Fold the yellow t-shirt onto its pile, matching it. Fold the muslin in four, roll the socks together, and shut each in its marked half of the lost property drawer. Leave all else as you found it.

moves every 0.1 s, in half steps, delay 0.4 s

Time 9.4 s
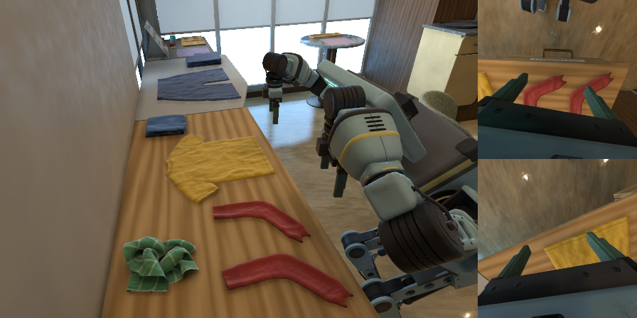C533 R532629525500600500503500400110e587610567 L557619402500600500503500400110e572596334

hold
R500496500 L500496500
R502486499e504486499 L502488499e483510507
R502474499e506474500 L503476501e478506511
R502464499e506464498 L503466501e490484508
R503458501e506460498 L502456499e506464504
R501450502501500502500e504456494 L502448499e510456505
R500454500e502460495 L500454500501500502500e509458505
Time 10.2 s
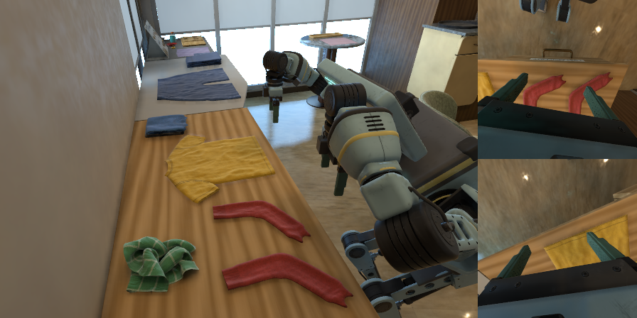C533 R533626524499600500503500400110e587607567 L558616402500600500502500400110e570597335

R500460500e503462497 L500462500e507462502
R500458500e503458497 L500460500e509458501
R500458500e503456497 L500458500e510454503
R500456500e502456495 L500456500e510454503
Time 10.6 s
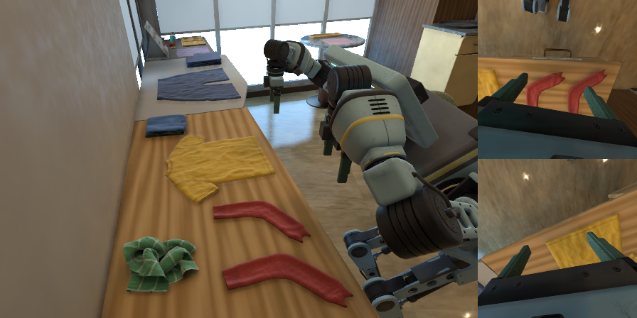C533 R533615525499600500503500400110e588598566 L558606402500600500503500400110e571588336

R498458501e505456496 L498458501e508456503
R500462500e505458496 L498460501e508458503
R500464500e503462497 L500464500e507460502
R499458498e502458495 L500460500e508458503
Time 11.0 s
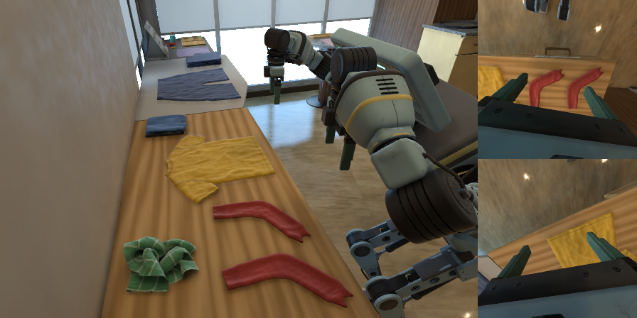C533 R533606525499600500503500400110e588588565 L558596402499600500503500400110e573579337

R497460499e502458495 L500460500e508460503
R500462500e503462497 L500460500e506462504
R500464500e503464497 L497462499e505462502
R500462500e503462497 L498464501e505460502
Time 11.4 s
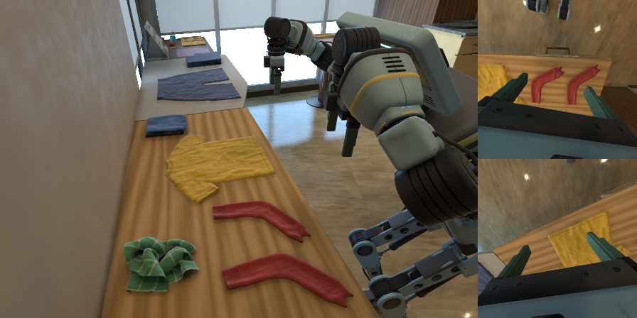C533 R533597525499600500503500400110e589579564 L558587402499600500503500400110e575570337

R498460501e503460497 L500462500e505460502
R498458501e502458495 L500458500e506458504
R500462500e502460495 L499460498e506460504
R500468500e501466497 L499468498499500498500e505464502
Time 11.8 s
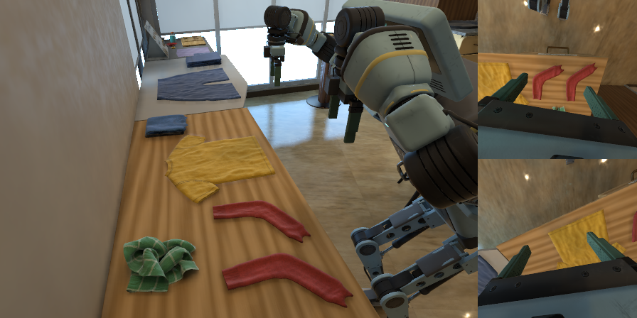C533 R533589524499600500503500400110e590571563 L558579402499600500503500400110e576561337

R498476501e502468499 L498476501e504468499
R498486501499500498500e503476501 L498486501e502478499
R498498501 Le501492497
hold
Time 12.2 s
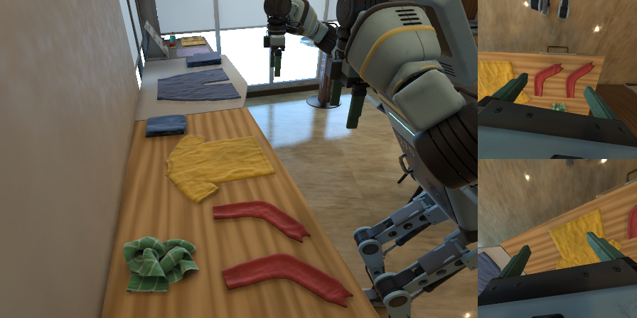C533 R533580525499600500503500400110e590562562 L558571402500600500503500400110e578553338

hold
R502496499 L500498500
hold
hold
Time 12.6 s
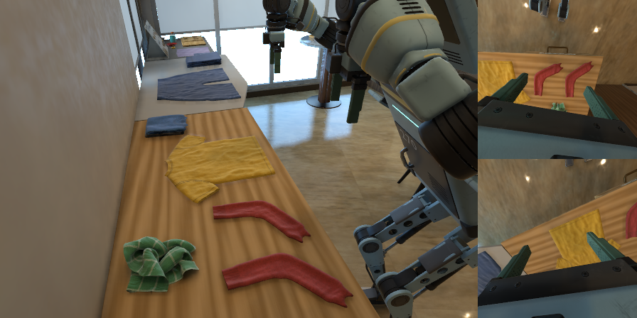C533 R532579525500600500503500400110e590560562 L557569402500600500503500400110e578550337

B502497501
B504494502
B506490503
B508487504
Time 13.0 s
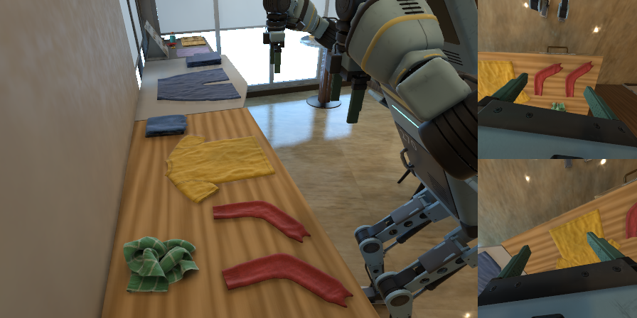C533 R532579524500600500503500400110e590559562 L557569402500600500503500400110e578550337

B511483505
B513480506
B514477507
B516475507
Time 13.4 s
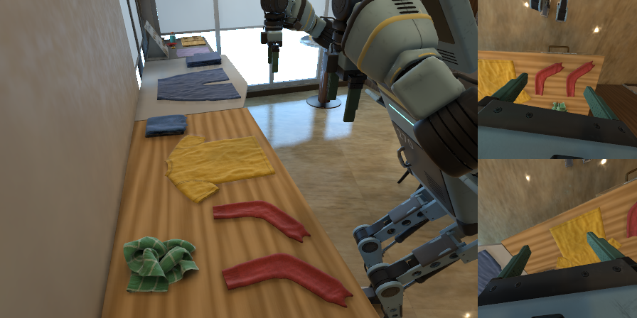C533 R530579527500600500504500400110e588559564 L556569404500600500503500400110e577550339

B518472508
B519469509
B521467510
B522466510
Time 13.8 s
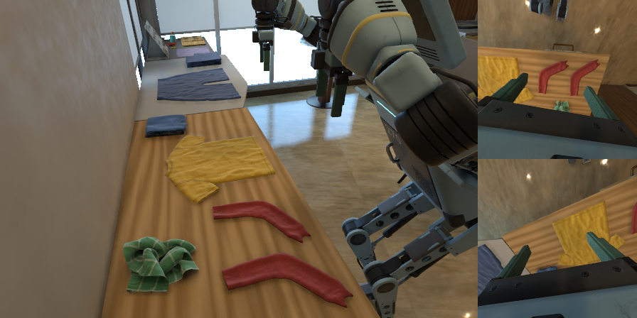C533 R521579534500600500506500400110e578559573 L549569412500600500505500400110e572550349

B523464511
B524463511
B524462511
B524462511
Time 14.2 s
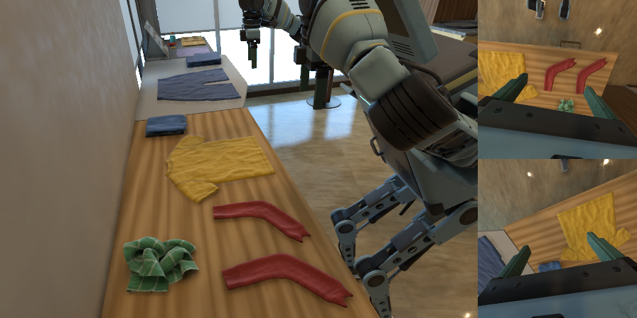C533 R509579544500600500509500400110e565559585 L541569423500600500508500400110e565550360

B525462512
B525462512
B524462512
B523463511
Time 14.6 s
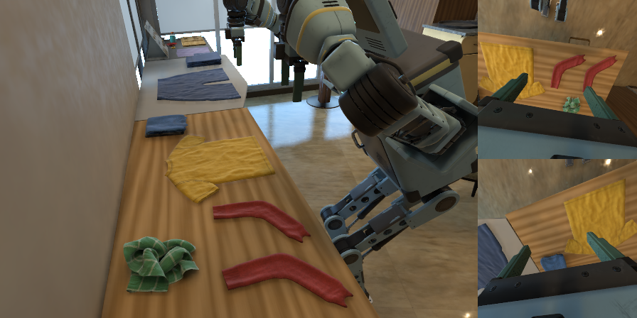C533 R494579555500600500512500401110e549559598 L530569435500600500512500401110e557550373

B523464510
B523465510
B521467510
B519470510
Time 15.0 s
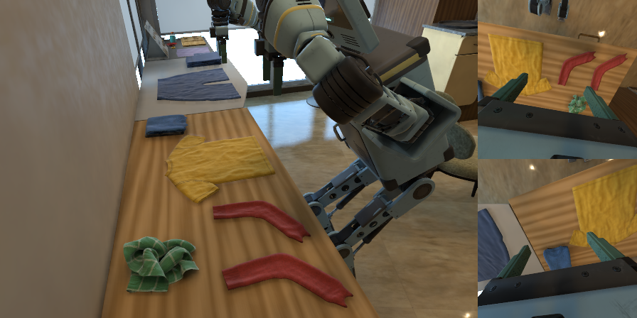C533 R479579565500600500516500401110e532559610 L519569447500600500515500401110e548550386

B518472509
B517474507
B515477507
B512480506
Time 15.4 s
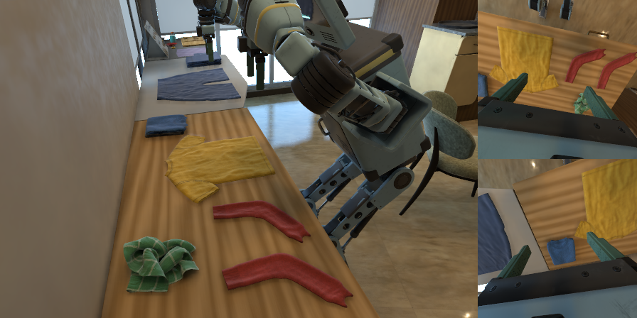C533 R467579573500600500518500402110e520559618 L510569456500600500518500402110e542550394

B510483505
B509486504
B507490503
B504493502
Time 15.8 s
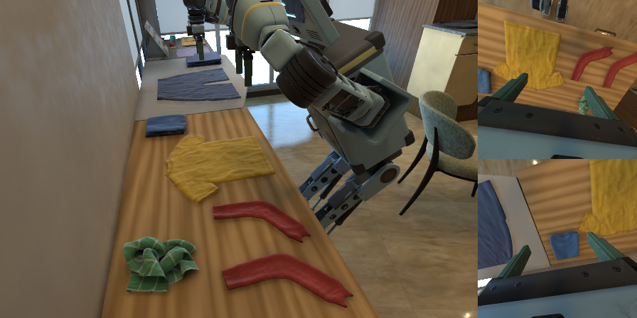C533 R456579580500600500521500402110e508559626 L503569463500600500520500402110e535550403

hold
hold
hold
hold
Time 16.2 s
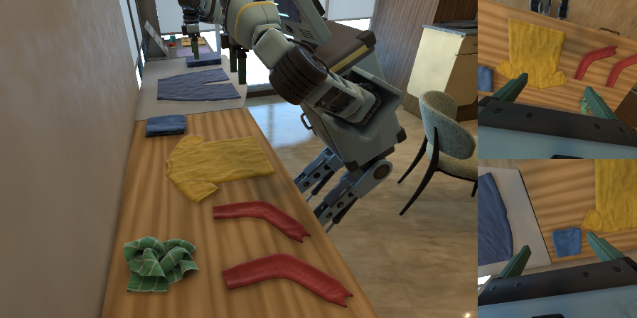C533 R451579583500600500522500402110e502559630 L499569467500600500521500402110e532550407

hold
hold
hold
hold
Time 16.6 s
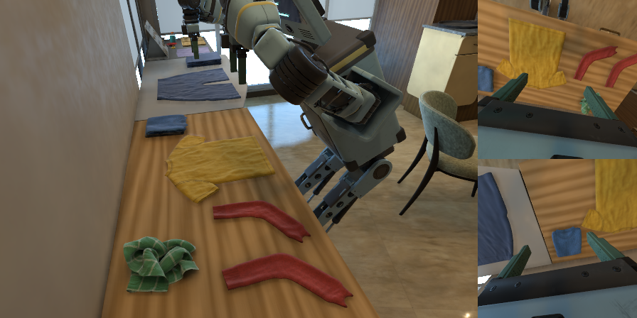C533 R451579583500600500522500402110e501559631 L499569467500600500521500402110e531550408

hold
R514508486500500500460 L491508495500500500460e507496495
R529516469500500500460 L482518488500500500460e512494491
R543524451500500500460 L473528481500500500460e506506489
R554532436500500500460 L466536475500500500460e501518487
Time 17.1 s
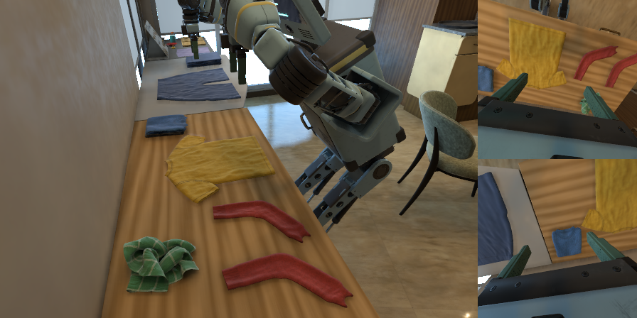C533 R451579583500600500522500402110e501559631 L499569467500600500521500402110e531550408

R559536432500500500460 L463542472500500500464e505512485
R561534431499500498469 L463542472e508508486
R561536431 L464540473
R559538432 L462542474
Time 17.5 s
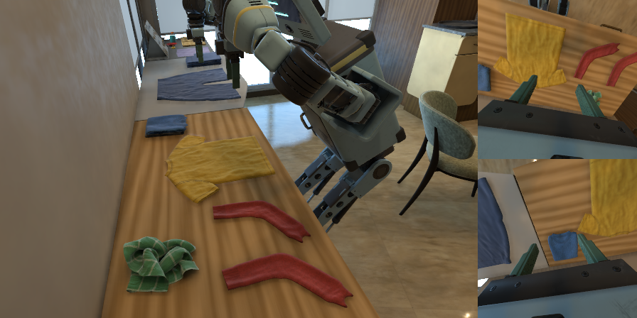C533 R460584573499600500522500402063e501560631 L494575463500600500521500402061e533551406

R558536430 L462542474
R558538430e481490469 L464544473
R558538430e481484462 L466544475501498502500
R557538431 L467544476
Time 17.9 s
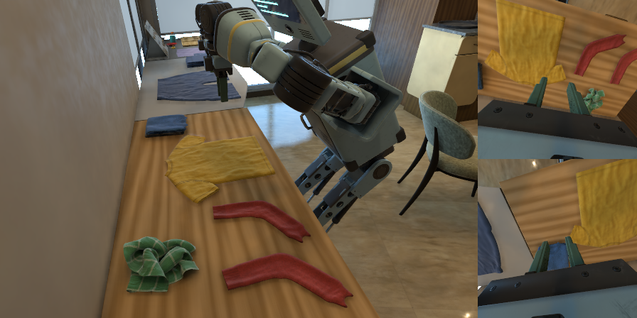C533 R473592558500600500522500402032e498560628 L485584457501600500521500402040e533555403

R555540431500498500500 L468544478
R552542430 L470546478
R551542428 L470548479
R551540428e475492426 L474550482
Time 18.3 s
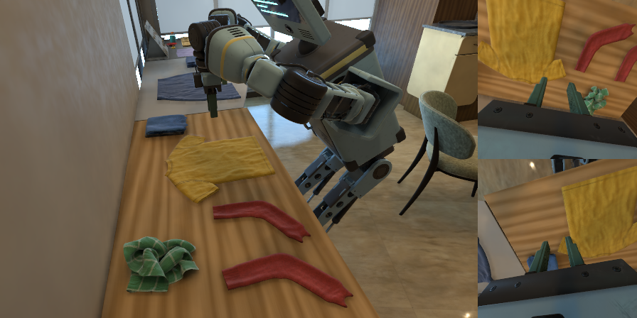C533 R484599545500600500522500402032e495558622 L479592453500600500522500402040e531559402

R549544427e478492423 L476552483
R544546427e480498417 L478552487e494518496
R544548425e481504413 L480554488
R540548426e486508409 L483556489
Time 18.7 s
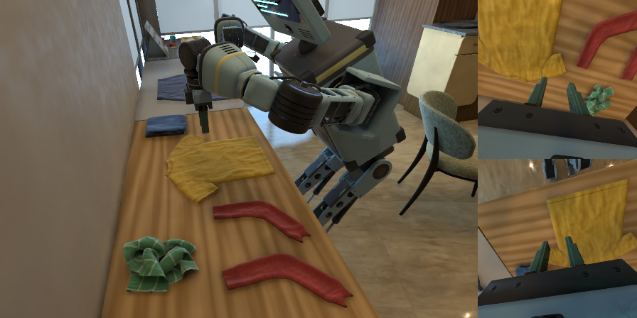C533 R497610527500600501522501403032e488556604 L471604448500600500522500402040e529566400

R540550426e490510409 L484558491
R540550426 L484558493
R540550426 L486558492
R538550427 L486560492
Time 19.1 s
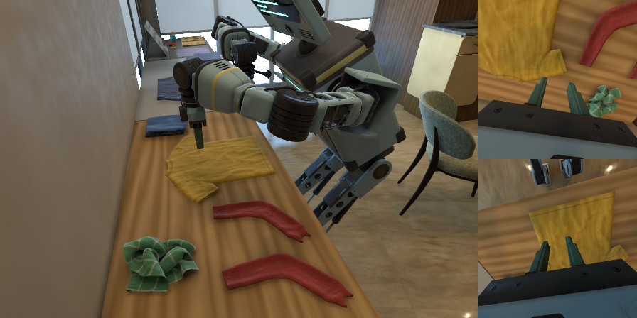C533 R507620512500600501522501403032e484556584 L467616445500600500522500402040e528571400

R535552426 L487562494
R532554427 L487562494
R529556426e519530417 L490564495
R525558428e521534423 L492566497
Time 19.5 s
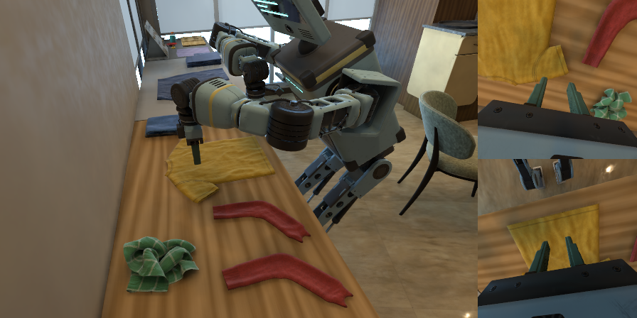C533 R516631495500600501522501403032e484560563 L464629443500600500522500403040e527577400

R518548441 L495556498
R510534460e510534464 L497540499
R503518480e502526484 L500522500
hold
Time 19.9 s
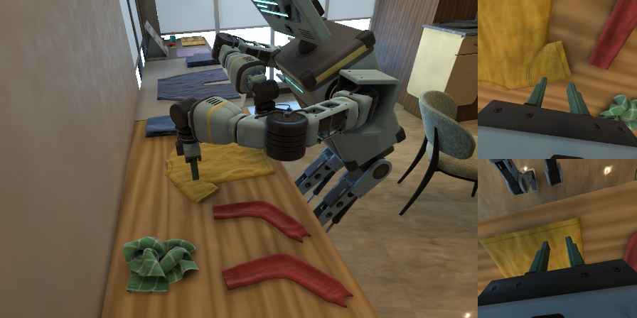C533 R522644479500600501522501403032e488568545 L462643442500600500522500402040e526584400

hold
hold
R500508500 L499508498
R500516500 L499518498
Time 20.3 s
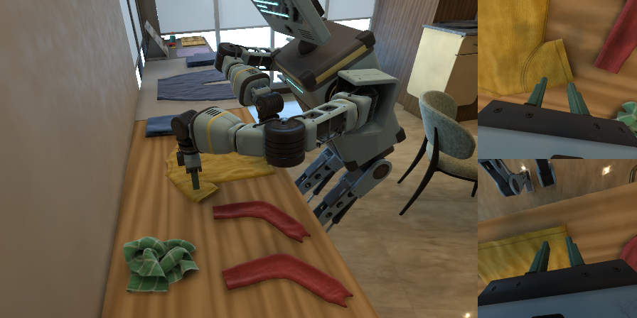C533 R523649474500600501522501403032e489573540 L461649442500600500522500402040e525587400

R502528499 L500528500
R502534499498500501500 L500532500498500501500
R502530499 L501530497
R500520500 L501522497
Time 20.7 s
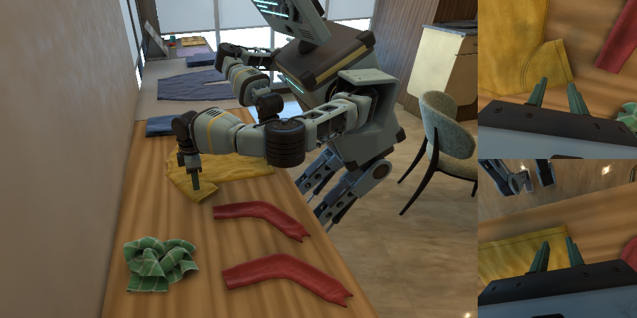C533 R523650474500600500522500403032e489574539 L461650442500600500522500403040e525588400

R500512500
L500502500
hold
L500500500
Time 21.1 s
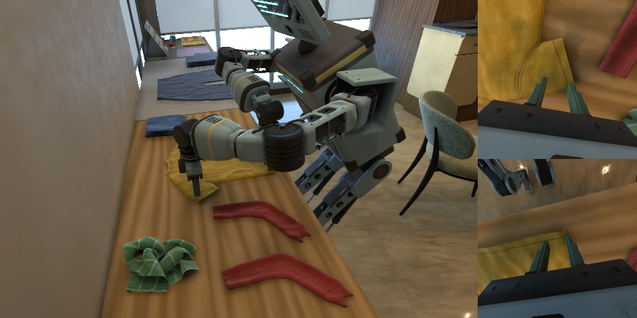C533 R524656474500600500522500403032e489577539 L461656442500600500522500403040e525591400

hold
R500502500 L500504500
R500504500 L500506500
R500504500 L500506500
R500504500 L500506500
R500506500 L500508500
